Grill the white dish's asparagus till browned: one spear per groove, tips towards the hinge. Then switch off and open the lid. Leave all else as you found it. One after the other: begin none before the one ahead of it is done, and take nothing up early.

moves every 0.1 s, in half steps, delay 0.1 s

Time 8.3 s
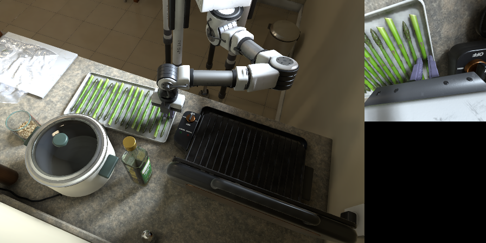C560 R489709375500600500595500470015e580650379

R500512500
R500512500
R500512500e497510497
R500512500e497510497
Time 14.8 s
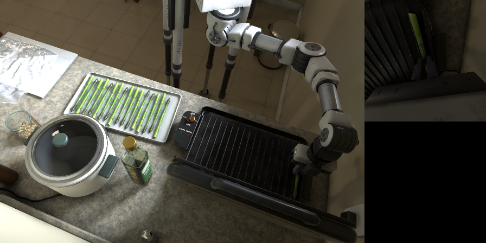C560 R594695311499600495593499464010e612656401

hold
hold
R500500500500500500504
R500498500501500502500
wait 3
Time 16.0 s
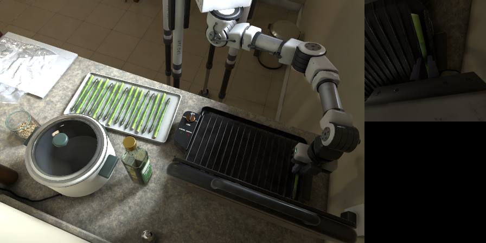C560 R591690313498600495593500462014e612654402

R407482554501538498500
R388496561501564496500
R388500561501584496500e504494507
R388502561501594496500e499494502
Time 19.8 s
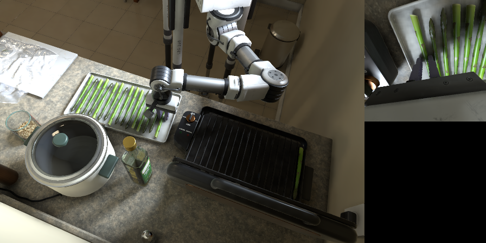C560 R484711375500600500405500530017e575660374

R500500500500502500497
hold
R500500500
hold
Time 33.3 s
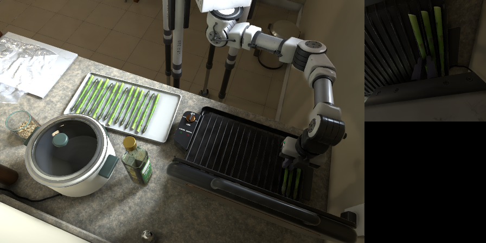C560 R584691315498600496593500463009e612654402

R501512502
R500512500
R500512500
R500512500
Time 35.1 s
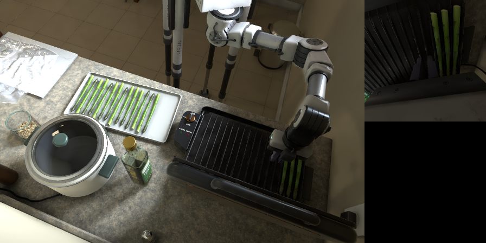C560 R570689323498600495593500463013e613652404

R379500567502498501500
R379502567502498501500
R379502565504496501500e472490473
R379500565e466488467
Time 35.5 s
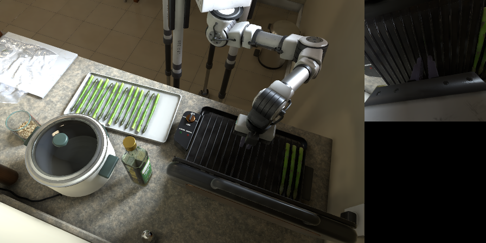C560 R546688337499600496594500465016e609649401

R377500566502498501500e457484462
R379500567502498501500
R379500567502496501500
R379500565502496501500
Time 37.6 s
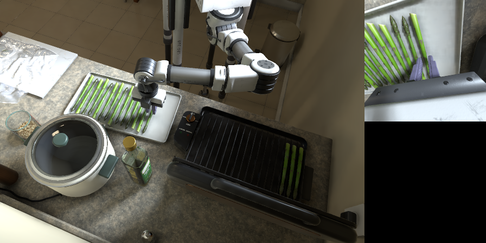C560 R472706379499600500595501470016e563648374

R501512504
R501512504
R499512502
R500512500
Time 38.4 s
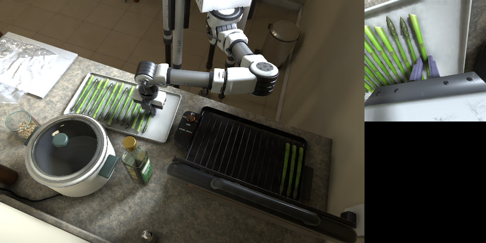C560 R472710380499600500595501470016e563650373

hold
hold
hold
R500500500500500500497
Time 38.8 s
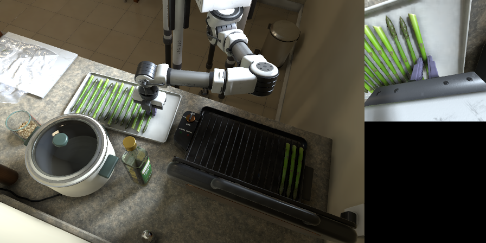C560 R472710380499600500595501470011e563650374

hold
R500500500500500500497
hold
hold
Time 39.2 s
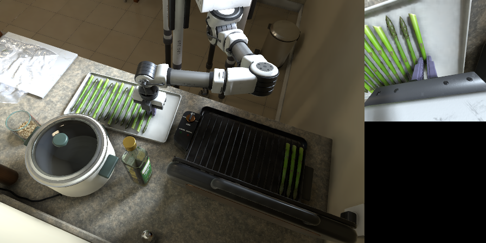C560 R472710380499600500595501470009e563650374

hold
R509470496
R524440488
R557420469500502500500
R587422450
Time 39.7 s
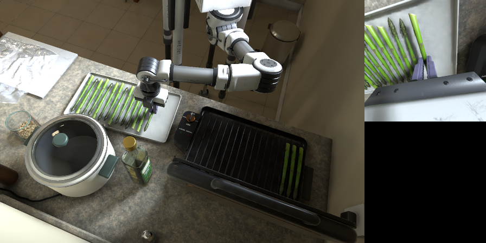C560 R479699375499600500595501469009e568646376

R608432438498502499500
R617444434498502499500
R622464431498502499500e594516542
R627482429498502499500
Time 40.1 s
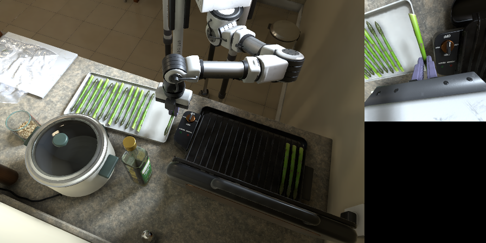C560 R500689364499600499595501468009e588645385

R628496427498504499500
R628500427
R625502428498502499500e564504552
R628502427498502499500e555492554
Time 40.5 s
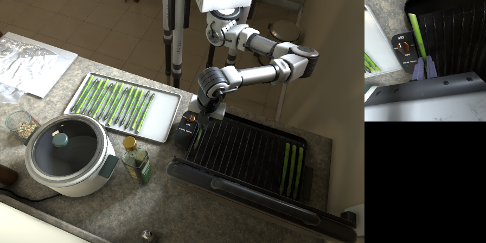C560 R528689347498600498594501466009e603650394

R628502427498504499500e547498547
R628502427
R628504427496502499500
R628502427496502501500
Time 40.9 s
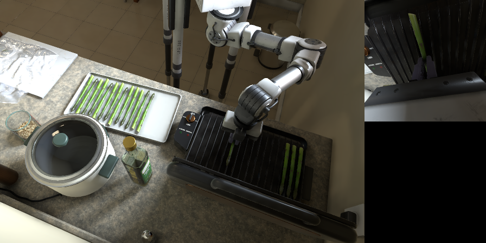C560 R550689334498600497594501465009e611651402

R625502428
R623502429498502499500
R603502440
R580500454
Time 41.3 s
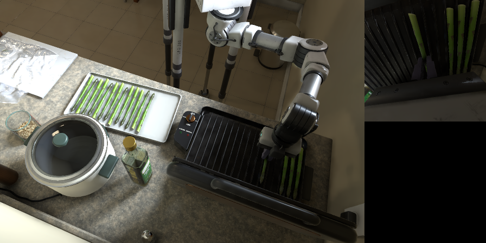C560 R574690320497600496593501464009e612653403

R543500475
hold
hold
hold
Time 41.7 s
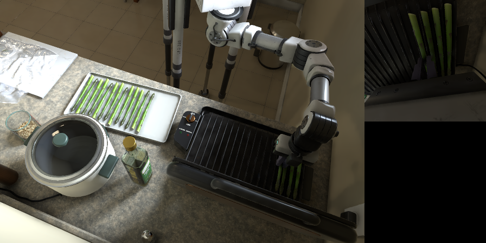C560 R580690317498600496593500463009e612653402

hold
R500502500
R500506500
R500510500
R500512500
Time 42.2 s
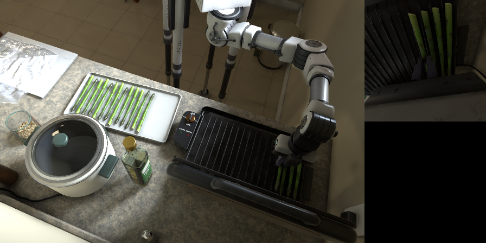C560 R580691317498600495593500463009e612654402

R500512500
R500512500
R500512500
R500512500
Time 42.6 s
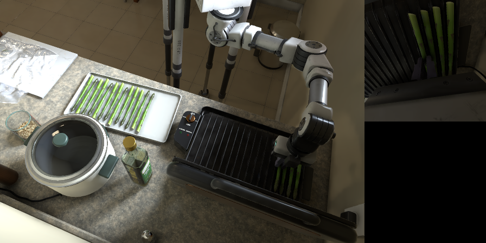C560 R580693317498600496593500463009e613655402

R500508500500500500504
hold
hold
hold
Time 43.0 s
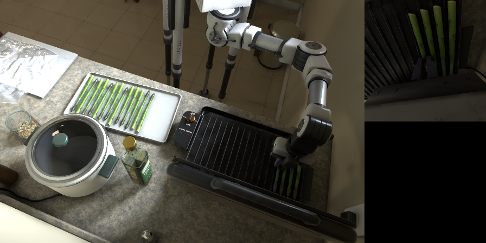C560 R580695317498600496593500463013e613655403

hold
hold
R488480505
R470460516500504500500
R434462535498518499500
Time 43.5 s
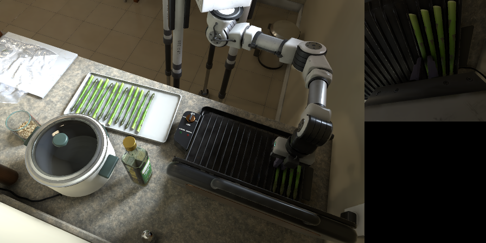C560 R578692318498600496593500463013e612654403

R405482554501538498500
R390496562501564496500e495482503
R388498561501584496500e490478497
R390500562501594496500
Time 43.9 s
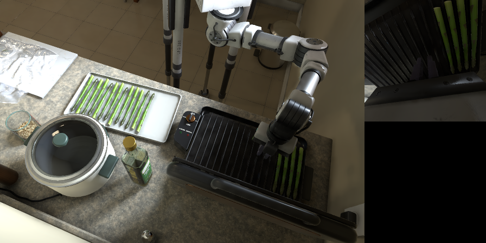C560 R560688328498600496577498436013e611650403

R391502560501598496503
R393504561501598496500
R393500559501598496500
R395500559501596496500e465486471
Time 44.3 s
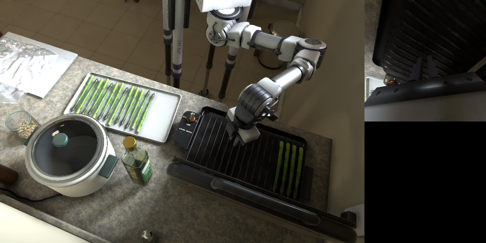C560 R536688342499600497512497401016e607651398

R395500559501596498500e458478471
R395500561501596498500
R393498561502596499500
R393502559503596497500
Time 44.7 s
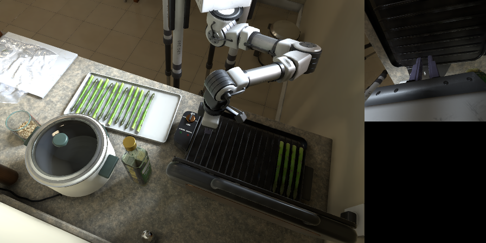C560 R518688353499600497455497411016e598648390

R393504559501596498500
R395510559501596498500
R397518560501596498500e420510454
R398532556502596499500e421492465
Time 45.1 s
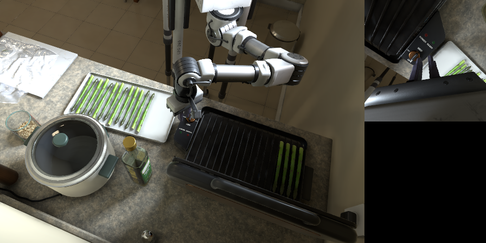C560 R497689365500600499409499458016e582651380

R401542555502594501500
R401552555502582501500
R403560555500566500500
R416554546500540500500
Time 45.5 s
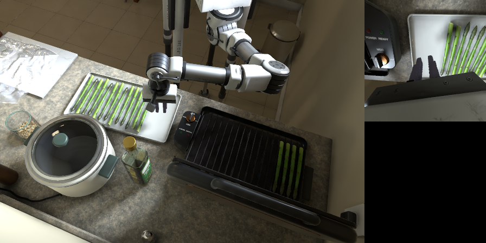C560 R477698376500600500402500518016e565653373

R437540536500518500500
R466522517
R488508507
hold
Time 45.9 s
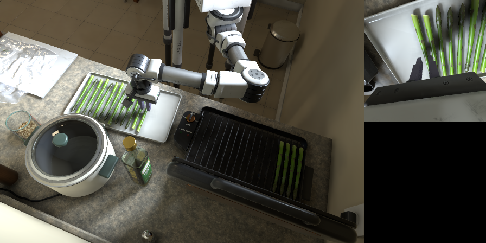C560 R466706382500600500405500531016e556655371

hold
R502502499
R503504497
R503508497500502500500
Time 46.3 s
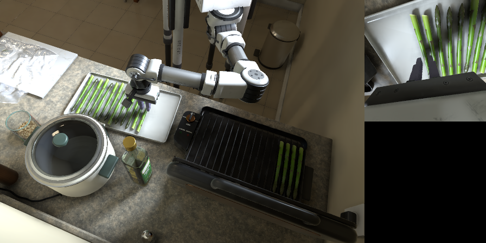C560 R467706382500600500405500530016e557655371

R501510496
R501510496
R501510498
R500510500
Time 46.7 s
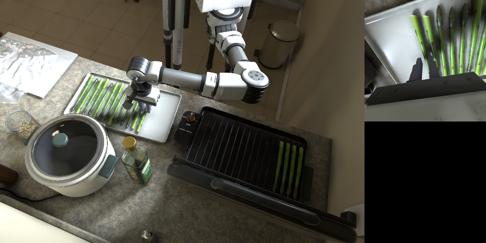C560 R467708381500600500405500531016e557656371

R502510501
R502510499
R501510498
R500508500
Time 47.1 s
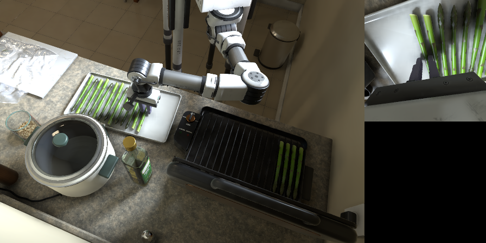C560 R467710381500600500405500531016e557657371

R500504500
hold
R500500500500500500497
R500500500
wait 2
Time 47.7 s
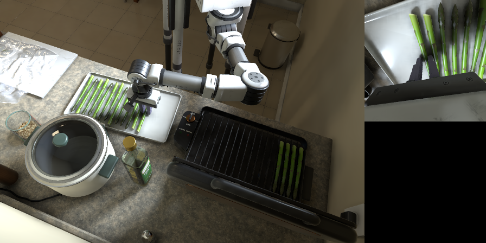C560 R467710381500600500405500531016e557658370

R500500500500500500497
hold
R500500500500500500497
hold
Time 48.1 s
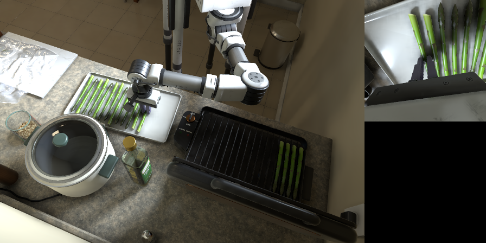C560 R467710381500600500405500531010e557658370

hold
hold
R505470497
R512440493500496500500
R532410482500482500500
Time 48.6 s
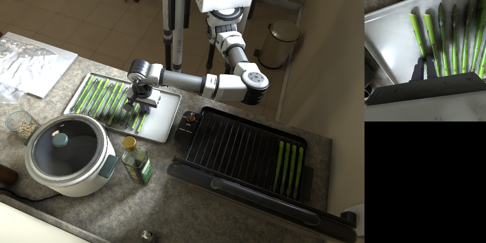C560 R468707381500600500405500531009e558655371

R554402472500462500500
R575414457499436502500
R590438449499416502500
R600466444499406502500
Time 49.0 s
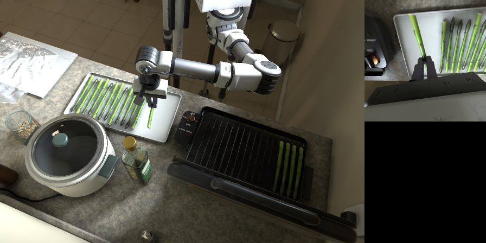C560 R479689374499600499400499500009e571646377

R605484441500404500500
R605496439500404500500
R605500439499402502500
R605500439499402502500
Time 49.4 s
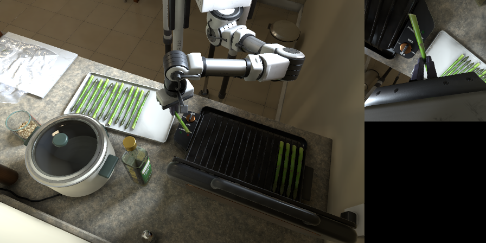C560 R500686362499600499422499438009e589642387

R607500439499402502500
R605500439499404502500
R605500441499404502500
R605498441499404504500e545506538
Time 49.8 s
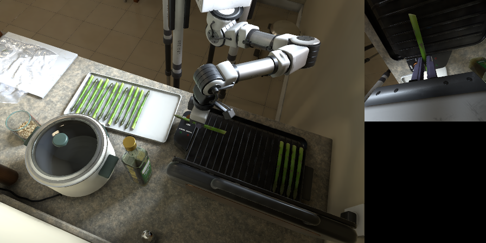C560 R521686350498600498478498402009e601640397

R605500441499404504500e541518531
R605502441499404504500e533512528
R605500441499404502500
R605498441499402502500
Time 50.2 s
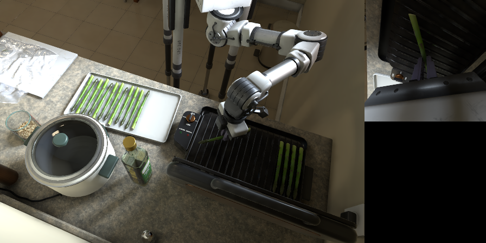C560 R541687338498600497544498410009e608641403

R607500439499406504500
R612504437499418504500
R610508438499434504500
R592514448499460502500
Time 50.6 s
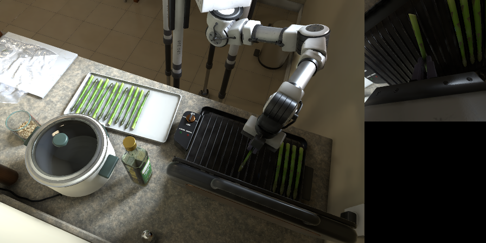C560 R563687326498600496588500452009e610641406

R567520463500484500500
R535514479
hold
R500500500498500499500
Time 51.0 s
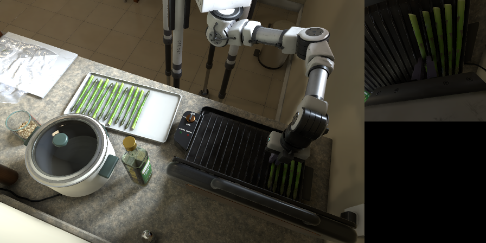C560 R575690319498600496593501463009e610643405

R498500501
hold
R500502500
R500506500
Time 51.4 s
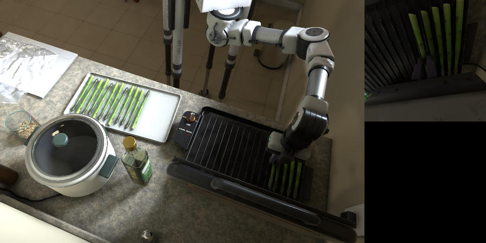C560 R575690319498600495593500463009e610643405

R502510501
R502512501
R501512502
R499512502
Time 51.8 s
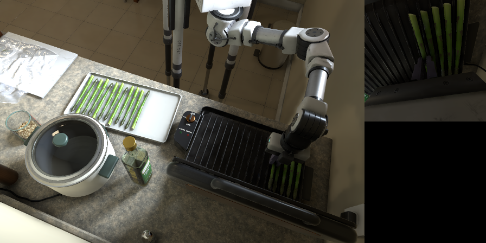C560 R575692319498600495593500463009e611644405

R500512500
R500512500
R500510500500500500504
hold
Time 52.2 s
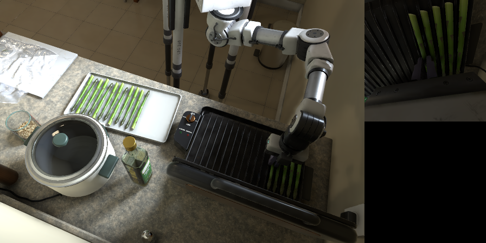C560 R575694319498600495593500463009e611645406

hold
hold
hold
hold
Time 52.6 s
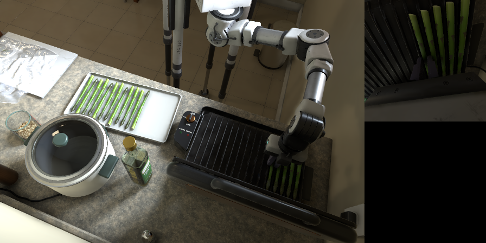C560 R575695319498600495593500463013e611645406

hold
hold
R488478507
R470460516500504500500
R436462535501518498500
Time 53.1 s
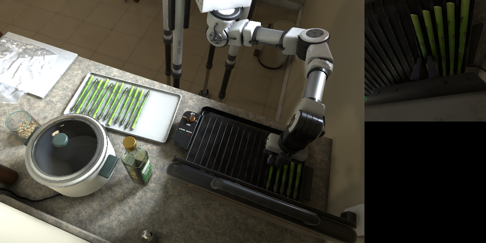C560 R572691320498600495593500463013e611643406

R405482554501538498500
R388496561501564496500
R388500563501584496500
R390502562501594496500
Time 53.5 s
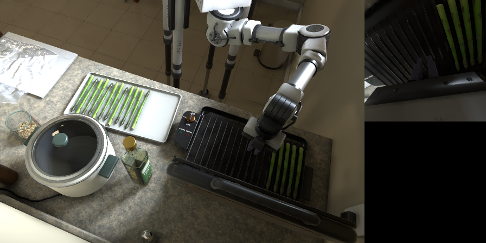C560 R552688332498600496571498430013e609641405

R395502561501596496503
R395500559501596496500
R393500559501596496500
R393500561501596496500
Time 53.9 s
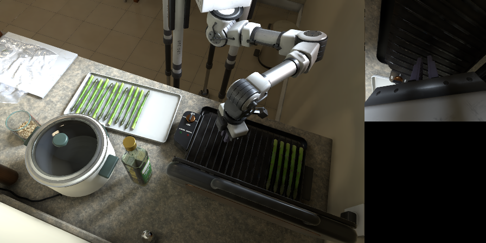C560 R532688344499600497512497401013e605643399

R395500561501596498500
R395500561501596498500
R395502559501596496500
R393504559503596497500
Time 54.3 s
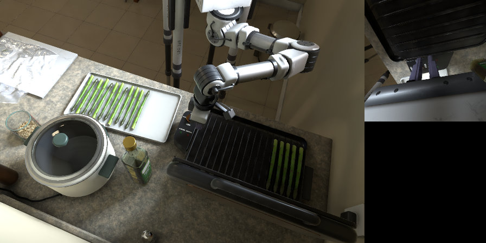C560 R511688357499600497448497415016e595645390

R395508559502596499500
R397516560502596499500
R397524560501596498500
R400536558501596498500
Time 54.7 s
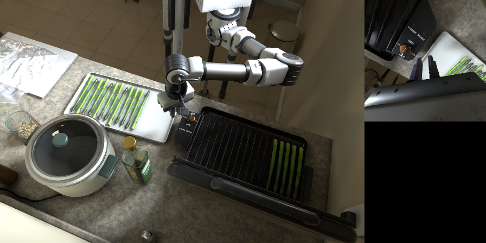C560 R490691369500600499406499466016e579649379

R400544556502594501500
R400552556502582501500
R401552555500566500500
R415546548500540500500
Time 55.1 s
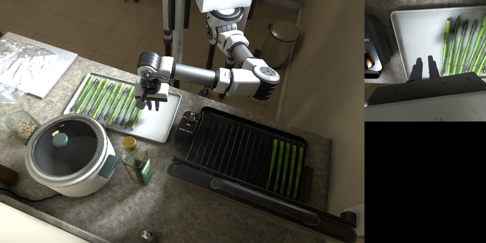C560 R470701380500600500403500522016e560655371

R436534535500518500500
R465520519
hold
hold
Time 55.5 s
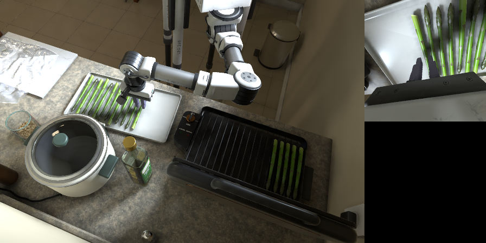C560 R462706385500600500405500530016e551657370

hold
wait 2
R500504500500502500500
R501508498
R501510498
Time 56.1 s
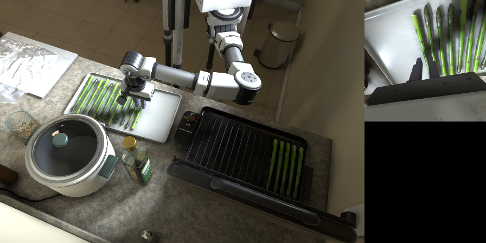C560 R462706385500600500405500531016e551657370

R501510496
R501510498
R501510498
R502510499
